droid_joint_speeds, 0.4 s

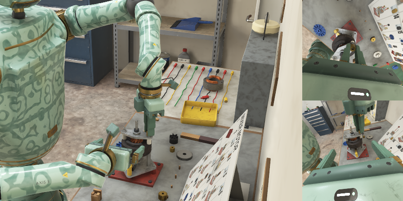R joints 63 60 -67 103 -54 62 -98, 455 -135 192, -4 95 -30, 100 4 0, 110. L joints 120 7 -119 87 137 -78 132, 490 11 169, 0 -1 -100, 65 -76 1, 15. Torso joints 302. Base. Camera 818 -995 823, -27 84 -46, 95 32 2

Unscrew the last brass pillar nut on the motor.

[0.00, 0.00, 0.00, 0.00, 0.00, 0.00, 0.00, 0.00, -0.02, 0.01, 0.03, 0.00, -0.02, -0.04, -0.11, 0.77, 0.000, 0.000, 0.000, 0.000]
